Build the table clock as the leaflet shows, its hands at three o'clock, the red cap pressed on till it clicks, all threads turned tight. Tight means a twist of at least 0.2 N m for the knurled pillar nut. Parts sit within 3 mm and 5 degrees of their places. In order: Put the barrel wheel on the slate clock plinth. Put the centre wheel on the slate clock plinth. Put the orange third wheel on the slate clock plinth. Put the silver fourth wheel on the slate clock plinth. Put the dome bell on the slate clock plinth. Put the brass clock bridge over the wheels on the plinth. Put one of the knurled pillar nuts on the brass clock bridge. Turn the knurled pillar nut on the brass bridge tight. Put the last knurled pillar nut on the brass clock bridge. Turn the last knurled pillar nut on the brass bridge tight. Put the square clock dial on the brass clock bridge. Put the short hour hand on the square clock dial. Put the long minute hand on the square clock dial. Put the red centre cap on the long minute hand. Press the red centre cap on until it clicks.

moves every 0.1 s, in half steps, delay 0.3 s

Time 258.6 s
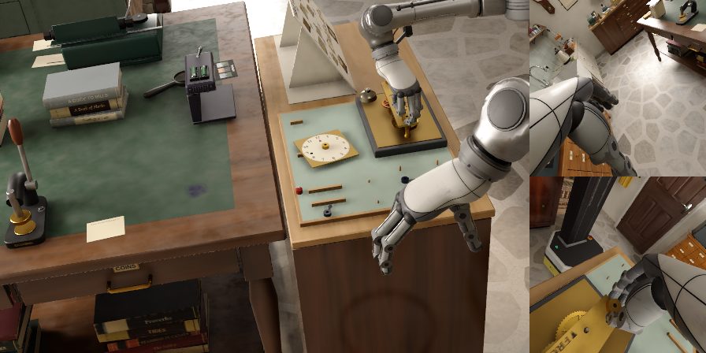C537 R552767651500600500539500408019t515532634i526567636m507568636r489543571e622703662 L531683445500600500600500509104t509510633i525388635m506387635r489387631e607670383

R503498498t501511497r500500497
Rt501511497m500494498r500500497
R502500499500504500500t501511497r500501497
R502500499500522500500t500507498i499496499m500496499r500501497
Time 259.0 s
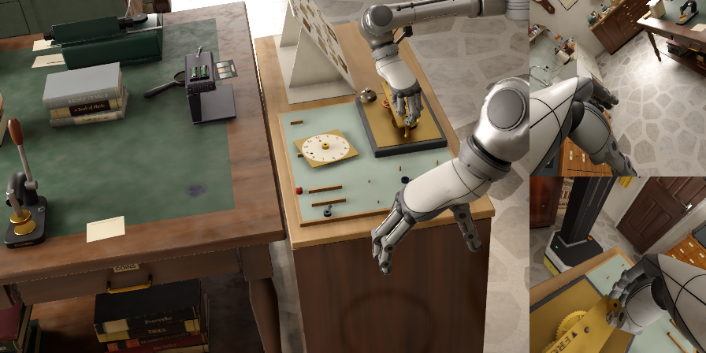C537 R552767651500600500539500408017t516533634i526566635m506567635r489544567e623703662 L531683445500600500600500509104t509510633i525388635m506387635r489387631e607670383

R503498498500544500500t500508498r500501497
R504500499500568500500t500509498i499495499m500495498r500501497e552478524
R503500500501588502500t500511498m500494498
R503498500500598503500t500511497r500501498
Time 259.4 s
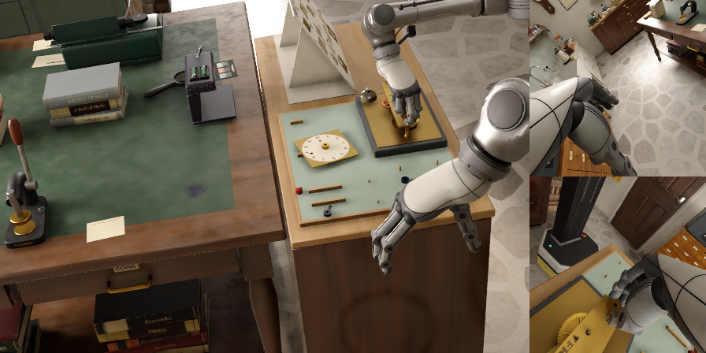C537 R552767651500600500523500403017t516533634i525566635m507567635r489545563e626702664 L531683445500600500600500509104t509510633i525388635m506387635r489387631e607670383

R503498500500600503500t500510497r500501499
R502500499498598501500t500510497i499494498e563426518
R500500500500594503500t500510497 Le495506504
R500500500500578503500t500510497e516400501
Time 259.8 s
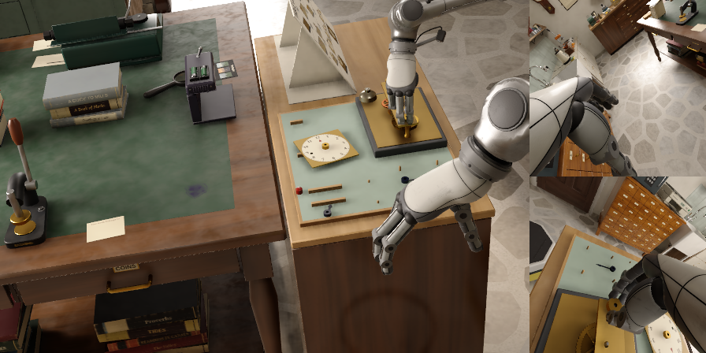C537 R552767651501600501454501411017t516534634i526566636m507567636r489546560e643691670 L531683445500600500600500509104t509510633i525388635m506387635r489387631e607670383

R503498500500560503500t500510497
R503498500500552503500t500511497e509466498
R502500496500548503500t500511497m500496498e532526506
R504500495500560503500t500511497e560606510
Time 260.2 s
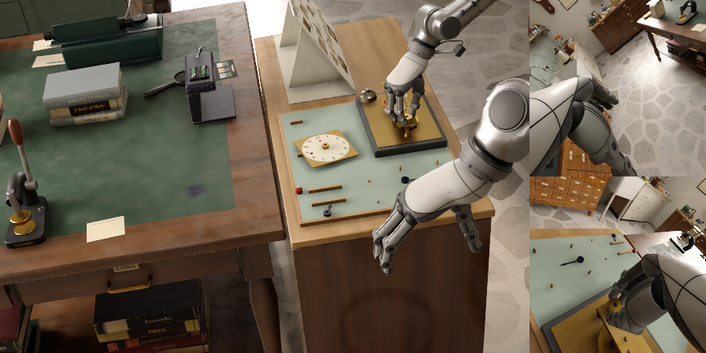C537 R552767651501600500412501453016t516533634i526566635m507566635r489546560e647672671 L531683445500600500600500509104t509510633i525388635m506387635r489387631e606671383

R503500498501580502500t500511497i499496499
R504498502501592502500t500512497
R502498499501598502500t500511497e506628481
R500498500501600502500t500510497i499495498
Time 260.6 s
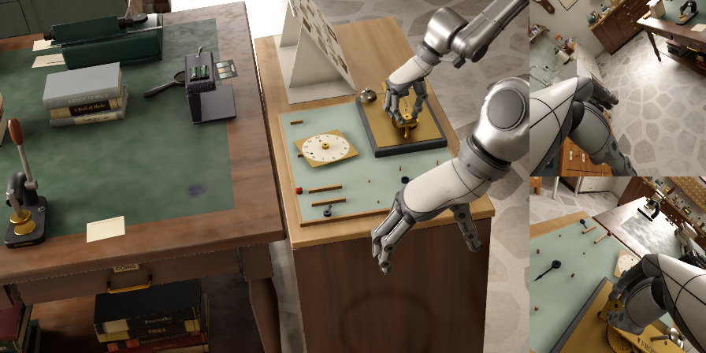C537 R552767651501600500400501498016t516533634i526565635m507566635r489546560e658688672 L531683446500600500600500509104t509510633i525388635m506387635r489387631e606670383

R500498500503598500500t500510497
R502498499502588499500t500511497
R502496499502568499500t500511497
R502496499503542498500t500505499i499498500m500498500
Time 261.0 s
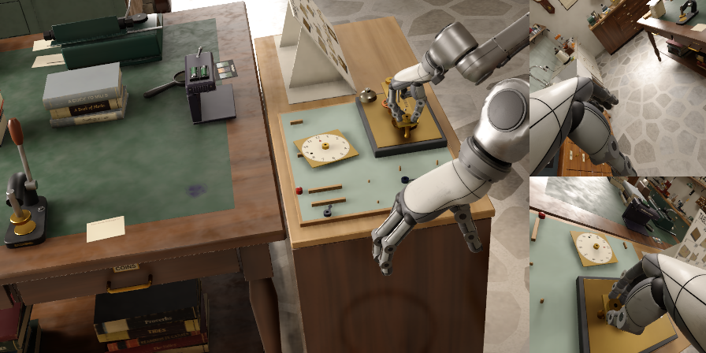C537 R552767651499600499425500567016t516533634i526565635m507566635r489546560e655712667 L531683445500600500600500509104t509510633i525388635m506387635r489387631e606670383

R503496500503518498500t500499500i500500501m500501500
R503494500i500501500
hold
R502496499499486498500t500500499i500501499m500501500e506484508
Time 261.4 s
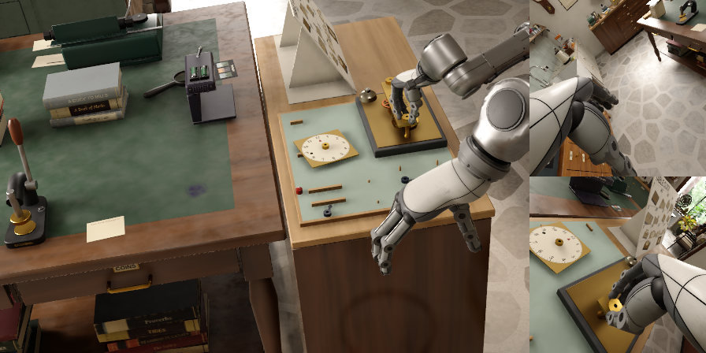C537 R552767651499600500453499588018t515532634i526566635m507566635r489546560e648721662 L531683445500600500600500509104t509510633i525388635m506387635r489387631e606670383

R502498499499464498500t500499500i500502500m500502500
R504498499500438500500t499495500i500506500m500507500r500499501
R504498499500416500500t499493500i500508500m500508500r500498505
R504496499500404500500t499495500i500507500r500499506e550410530
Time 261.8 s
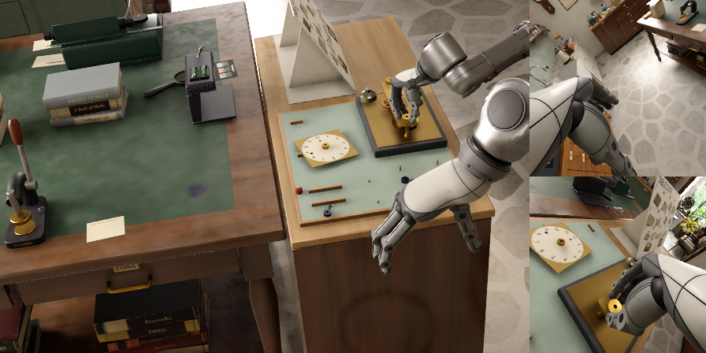C537 R551767651500600500442500581021t515530634i526567635m507568635r489546560e650717664 L531683445500600500600500509104t509510633i525388635m506387635r489387631e606670383

R503496500498402501500t500499500r500499506
R502498499498404501500r500499506
R502498496497410502500
R503496498497418502500
